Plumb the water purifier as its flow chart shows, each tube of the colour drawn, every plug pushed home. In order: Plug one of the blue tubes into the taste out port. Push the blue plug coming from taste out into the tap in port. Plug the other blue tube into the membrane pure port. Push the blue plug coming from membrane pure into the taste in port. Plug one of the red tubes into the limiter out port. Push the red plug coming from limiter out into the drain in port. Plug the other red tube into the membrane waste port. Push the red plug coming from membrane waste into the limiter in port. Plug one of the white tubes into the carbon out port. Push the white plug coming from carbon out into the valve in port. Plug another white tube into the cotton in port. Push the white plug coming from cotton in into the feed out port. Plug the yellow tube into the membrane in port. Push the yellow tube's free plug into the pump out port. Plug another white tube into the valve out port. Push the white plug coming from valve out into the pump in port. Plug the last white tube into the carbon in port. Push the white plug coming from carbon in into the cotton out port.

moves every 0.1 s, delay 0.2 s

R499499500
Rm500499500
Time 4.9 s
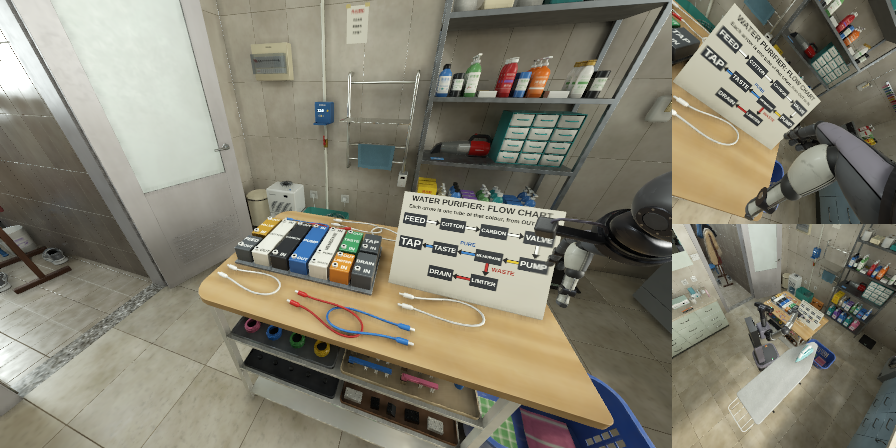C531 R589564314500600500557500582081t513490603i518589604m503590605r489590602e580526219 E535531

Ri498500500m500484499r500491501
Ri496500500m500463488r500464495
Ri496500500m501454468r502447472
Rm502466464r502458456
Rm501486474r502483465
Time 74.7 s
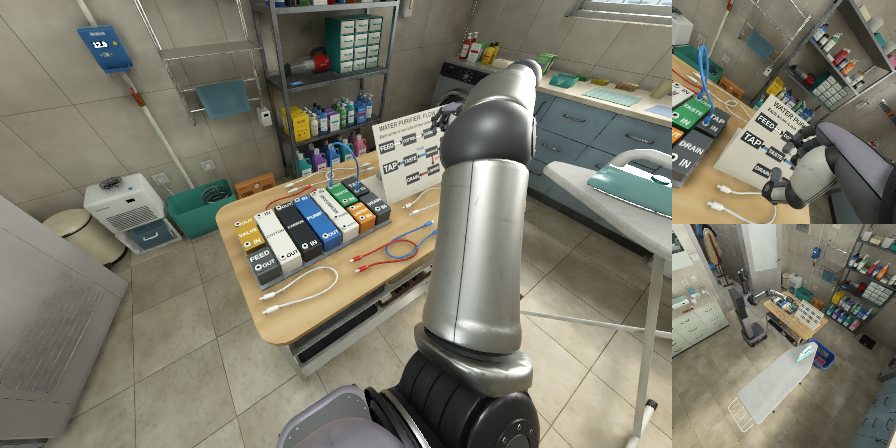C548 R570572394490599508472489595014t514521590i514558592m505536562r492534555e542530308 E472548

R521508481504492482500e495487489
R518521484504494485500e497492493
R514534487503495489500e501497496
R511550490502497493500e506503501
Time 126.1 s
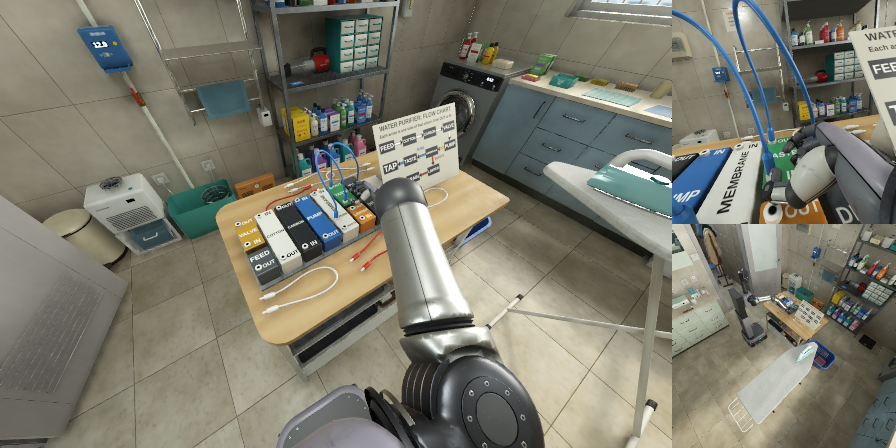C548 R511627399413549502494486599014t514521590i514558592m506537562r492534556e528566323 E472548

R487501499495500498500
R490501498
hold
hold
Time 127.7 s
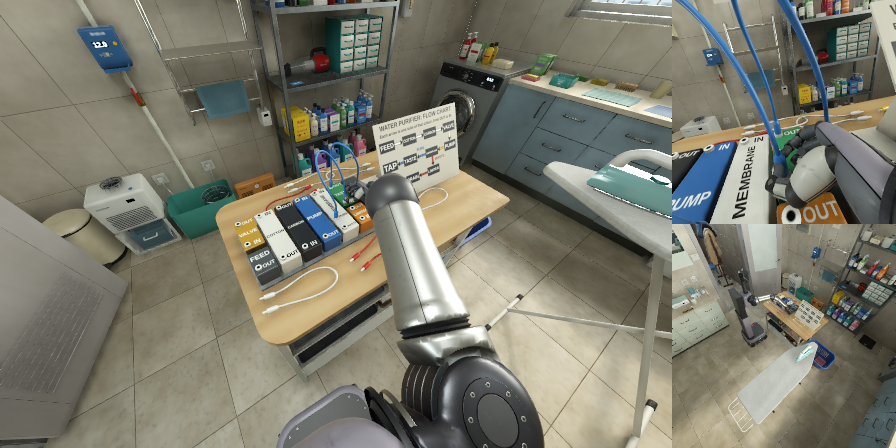C548 R507628399415552496494499600004t514526590i516549591m506537561r492534555e524564322 E472548

R500499499499500503500r500500498
R501499499m500500497r500500498
Rr500500498
hold
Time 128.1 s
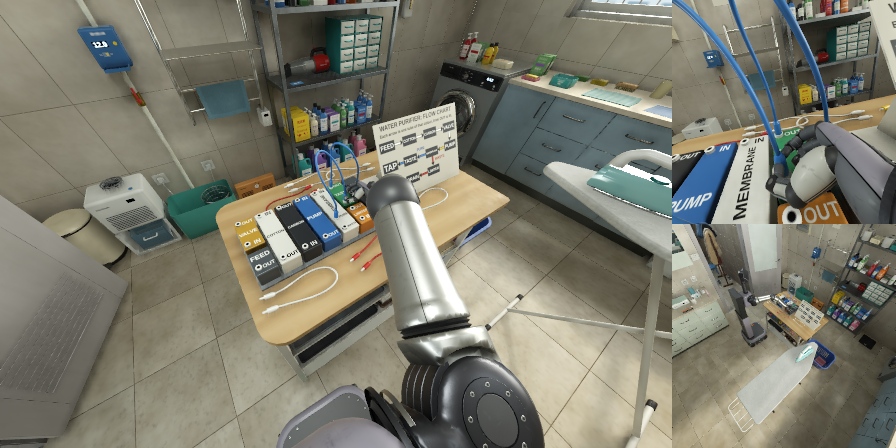C548 R507628399414550496494499600004t514527590i515549592m506537558r492534552e525565322 E472548

Rm500500498r500500498
hold
Rt502512494i503488493m500500498r500501498
R500500499502500500500t503520489i504481487m500501499
R499502498504500500500t504525483i506477481
R499503498505500500500m500501499r500501499
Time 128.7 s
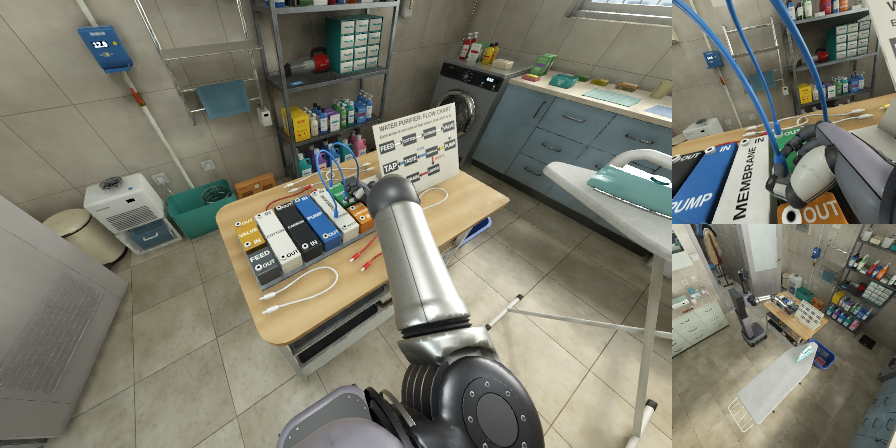C548 R507628399414550495494500600004t514527590i515549592m506537554r492534549e525565322 E472548

R500505498506500500500t504526482i506476480
R501506498506500500500
R501507499505500500500
R501508499504500500500
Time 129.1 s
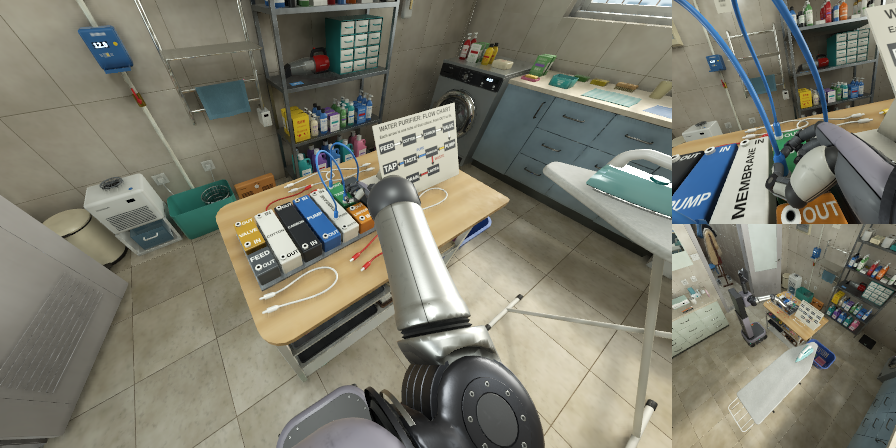C548 R507628400413550498494494600004t515527590i515549592m506538553r492536547e525565323 E472548

R500509499504500500500
R499509498504500500500
R498509498504500500500
R497510497503500500500
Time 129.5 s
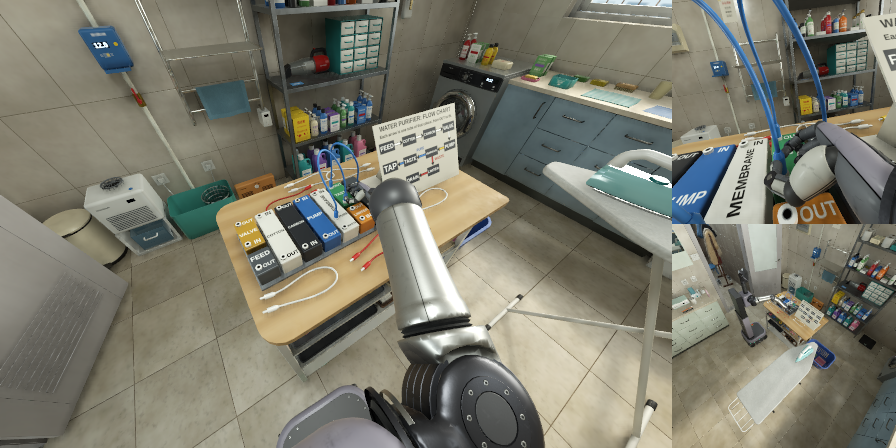C548 R507629400413550501494487599003t518528591i515549592m506538553r492536547e526567323 E472548

R497510497503501500500
R498511497503501500500
R499511497503500499500
R500512497
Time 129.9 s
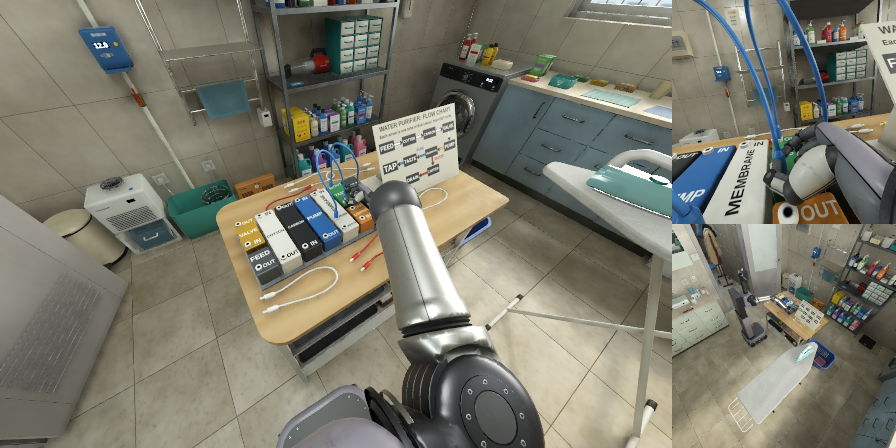C548 R507630400413549504495482598002t519529590i515549592m506538553r492536547e526568323 E472548

R501511498
R500511498500500499500
hold
R499508497501500500500
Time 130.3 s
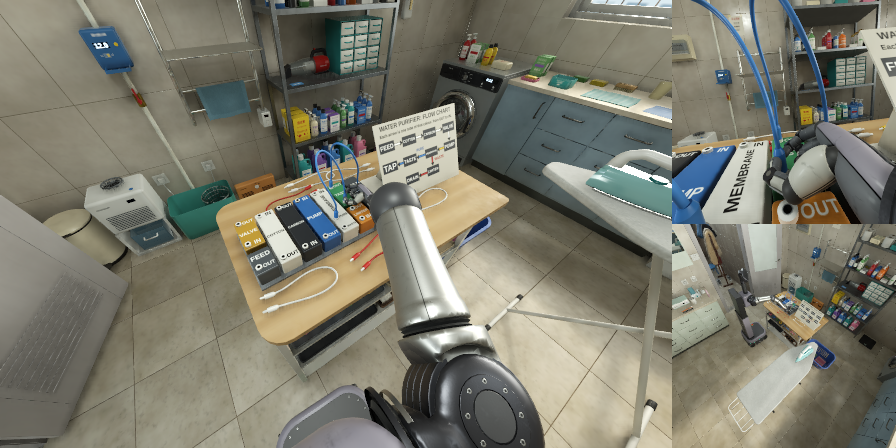C548 R507631400413549506495478597002t520530590i515549592m506538553r492536547e527569324 E472548

R499508497502500500500
R500508496503500500500
R500508496503501500500
hold
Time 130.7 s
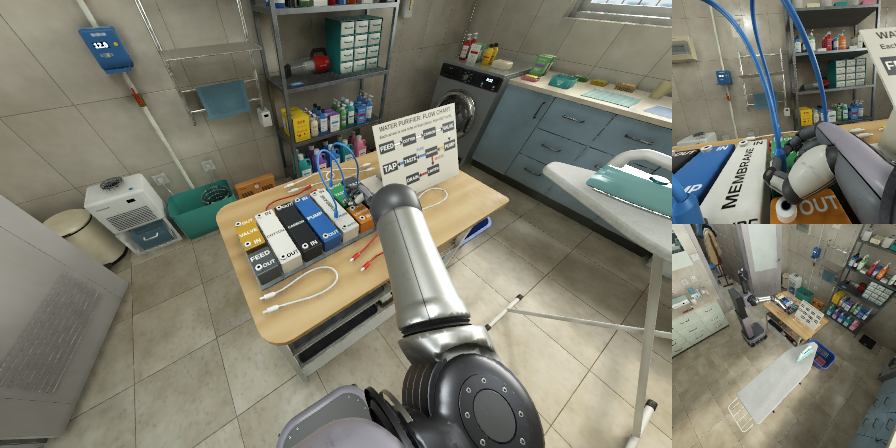C548 R507631400413548507495476597001t521530590i515550592m506538553r492536547e527569324 E472548

R500507496501500499500
hold
R500507497
hold
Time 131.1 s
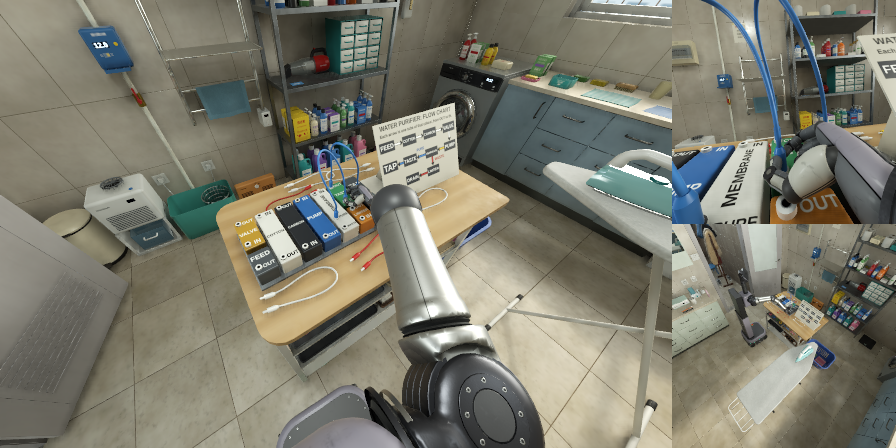C548 R507631400412547509495472596001t521531590i515550592m506538553r492536547e527569324 E472548

hold
R500502498
R500498498500500500500t499517489i505479486e495500500
R500497498t499506496i502492496e496499500
Rt500499500i500501500
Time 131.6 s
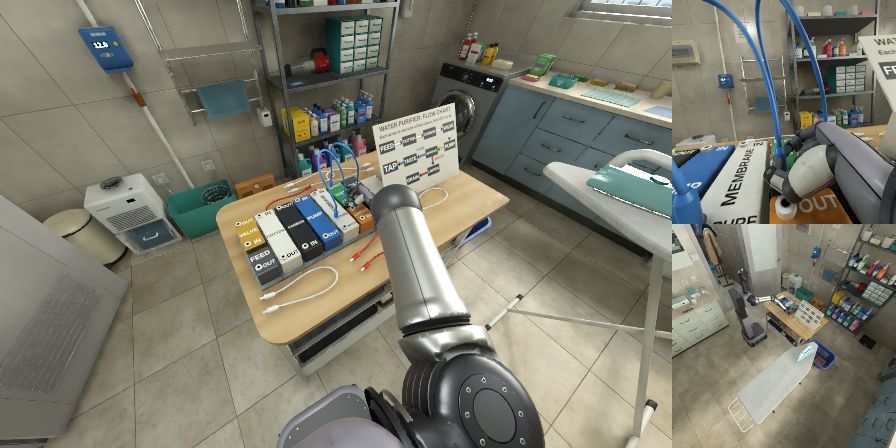C548 R507631400413548509495472596001t521531590i515550592m506538553r492536547e527569323 E472548

Rt500498499i500502500
Rt500497500i499503500
Rt500496500i499503500
Rt497494501i499505499m500499504r500499504
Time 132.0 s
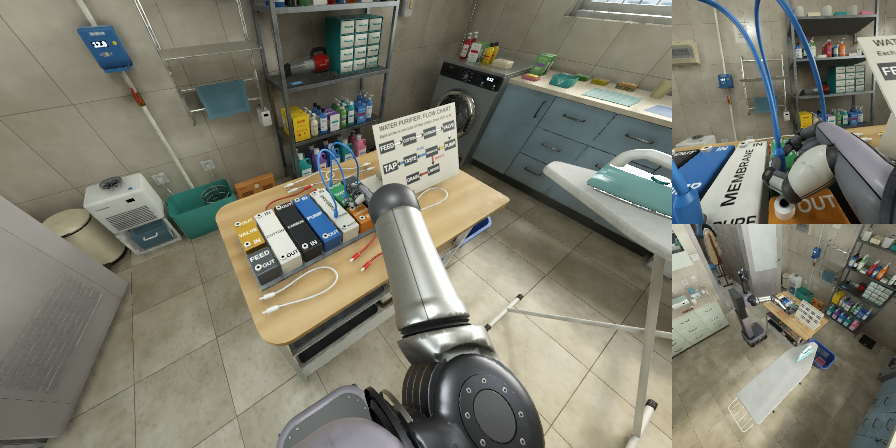C548 R507630399413548509495472596004t521529590i515553593m506538553r492536547e526569323 E472548

Rt495495501m500500505r500498505
Rt495497500i500501499m500500505r500498505
Rt496499500m499500505r500499504
R500498499t497498500i500501500r500500503
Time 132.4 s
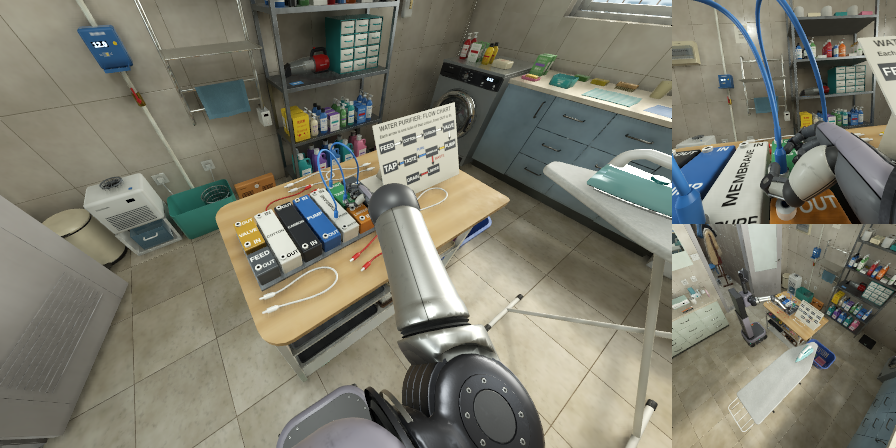C548 R507630399413548509495472596012t518523590i514558592m506538557r492534551e526569323 E472548

R504496500i500501500m500499503
R511493500
R520489500r500500501
R527486500
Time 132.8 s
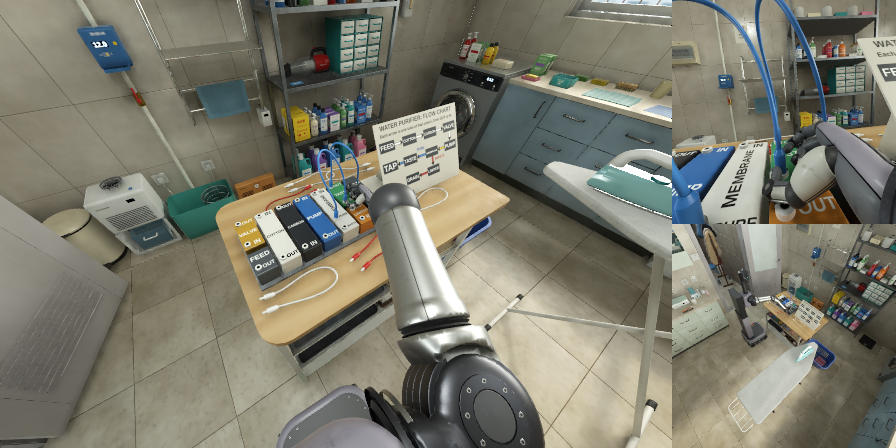C548 R508630399413548509495472596013t514521590i514558592m505537562r492534555e526569323 E472548

R526486500
R521488500
hold
R505496499
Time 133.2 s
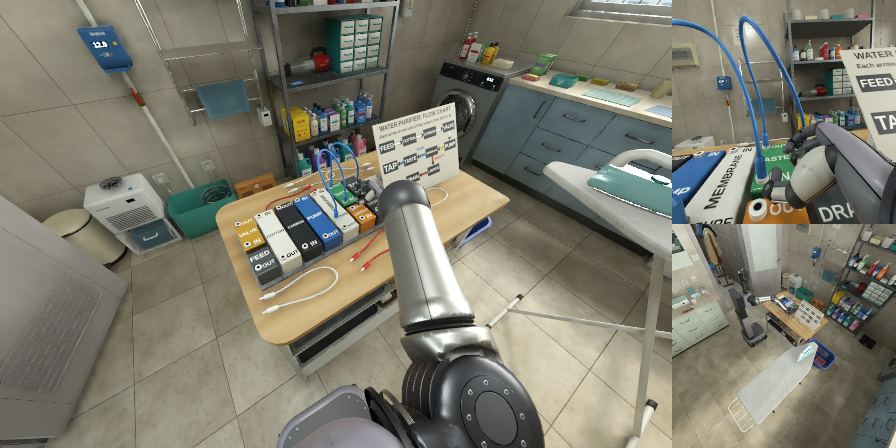C548 R516626400413548509495472596014t514521590i514558592m505536562r492534556e530567323 E472548

hold
hold
hold
R507499499t500501500i500499500
R516497499t500504499i500496499r500500499
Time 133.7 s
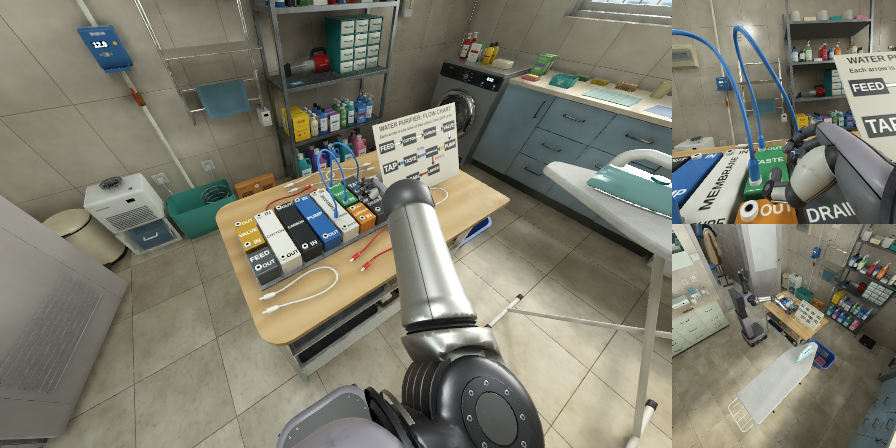C548 R518625400413548509495472596014t514521590i514558592m505536562r492534556e532566323 E472548

R526490498500501499500t500502500i500498500r499500500
R528480496500502499500t501505498i501495498m500500499r500500499
R522463493500504498500t500500501i500500501m499500500r500500501
R512450489499506497500t500502499i500496499m500500499r500500499
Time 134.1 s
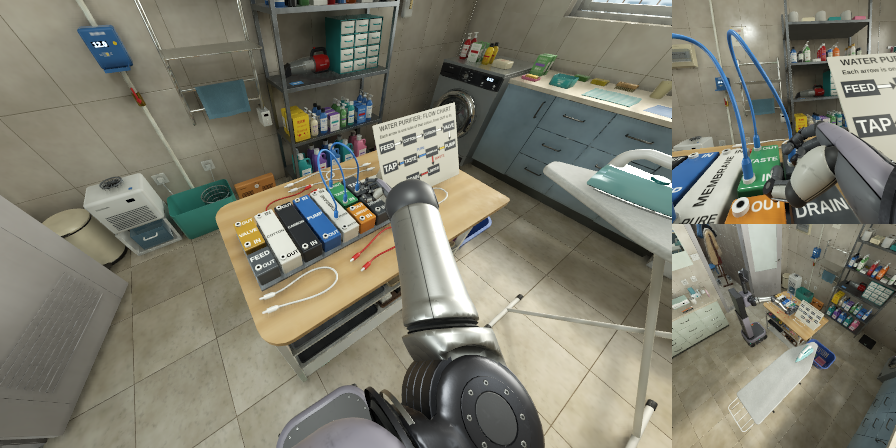C548 R523624400413548509495472596010t514523590i514555591m505536562r492534555e534567323 E472548

R502445487499508495500t500498501i500502501m500500501r500500501
R497449485498510494500
R495462485498513493500
R495475486497516492500
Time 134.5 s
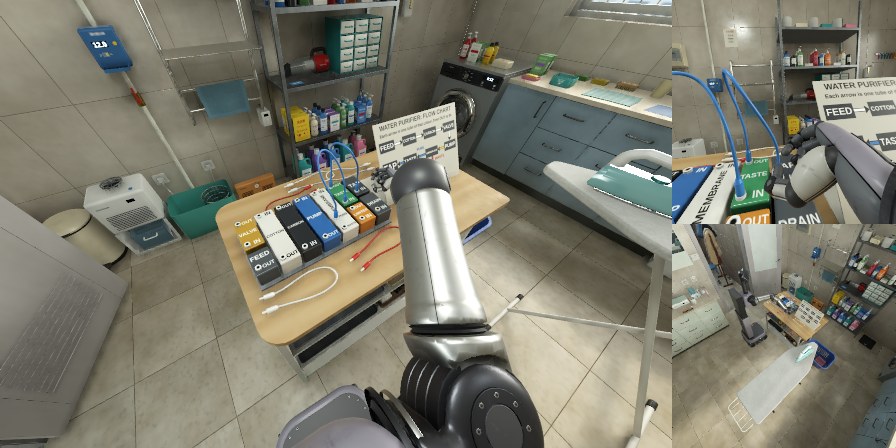C548 R529610397415551514500473596007t514525590i515553591m505536561r491534555e533552320 E472548

R495487486496519491500
R495494486495520490500e461477478
R495497486494520490500e459483478
R495498486493520490500
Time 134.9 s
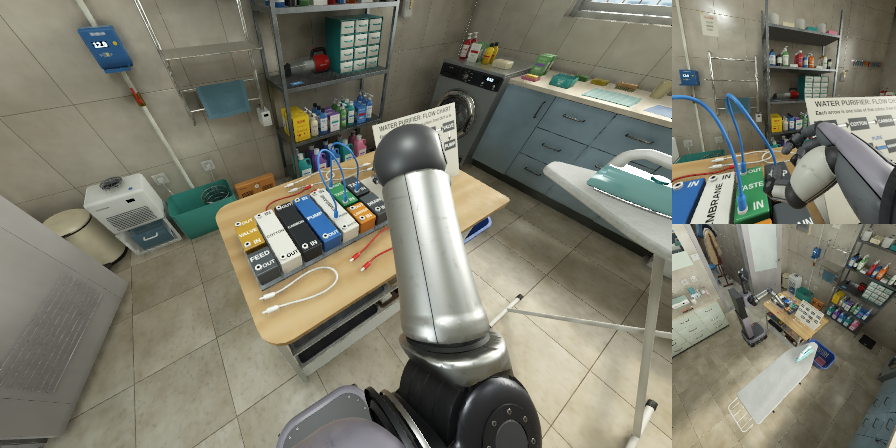C548 R528600393424559527515475596010t515524590i515556592m505536562r492534556e522538313 E472548

R495498487493520491500
R495498487493521491500
R494498487492521492500
R494498487491521492500e473490473
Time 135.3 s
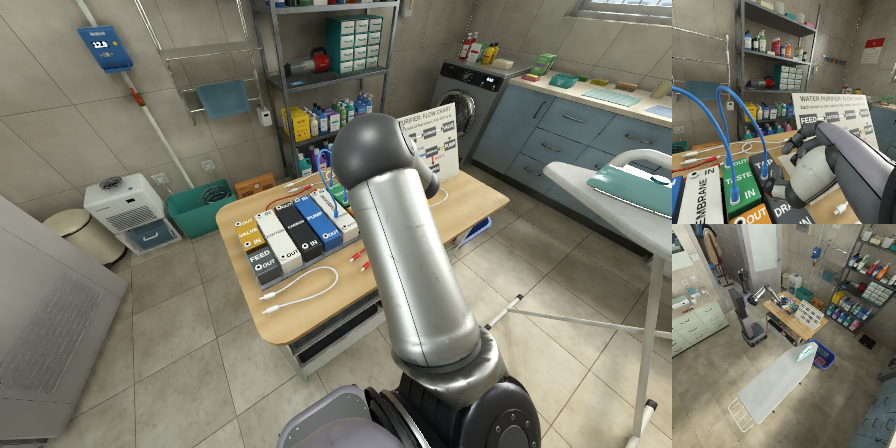C548 R527600389439569539535480591010t515524590i515556592m505536563r492534556e509532305 E472548

R494498488491520493500e485485474
R495498488491520493500e494482475
R495498488490520494500
R494498488490520494500
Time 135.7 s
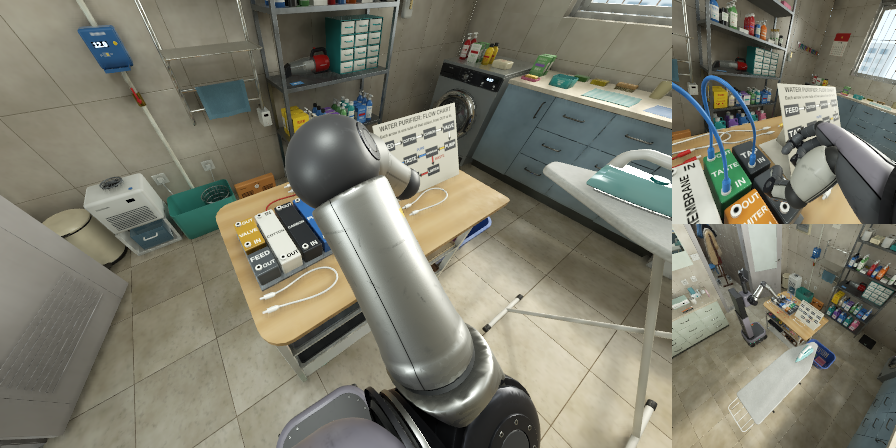C548 R526600385456578544555484582010t515524590i515556592m505536563r492534556e499528296 E472548

R494498488489521495500
R494499488489521495500
R495499488489521496500
R496499489489520497500
